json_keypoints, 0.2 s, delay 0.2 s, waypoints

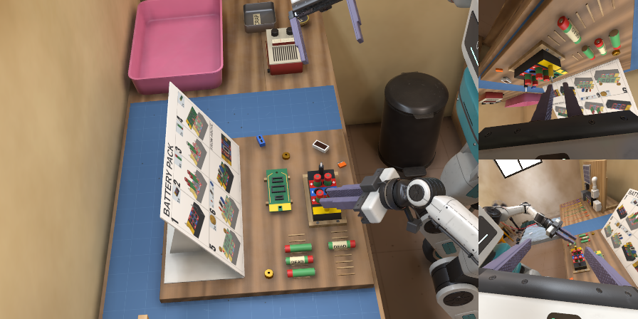R 455 -106 363, -12 90 -41, 90 -7 -42, 128. L 484 161 132, 69 -44 -57, 54 84 1, 24. Base. Camera 606 1026 1266, 6 -66 -75, -100 1 -9
{"right": {"points": [469.7, -214.7, 412.5, 388.3, -101.0, 394.5, 522.2, -111.3, 332.4]}, "left": {"points": [401.3, 214.1, 200.2, 496.2, 179.1, 132.0, 472.5, 142.5, 131.7]}, "base": [0.0, 0.0, 0.000]}

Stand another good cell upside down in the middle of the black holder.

{"right": {"points": [469.4, -215.0, 412.5, 388.0, -101.3, 394.5, 521.9, -111.5, 332.4]}, "left": {"points": [415.9, 247.0, 200.0, 509.9, 237.3, 122.9, 495.4, 196.2, 122.7]}, "base": [-0.2, 0.0, 0.000]}
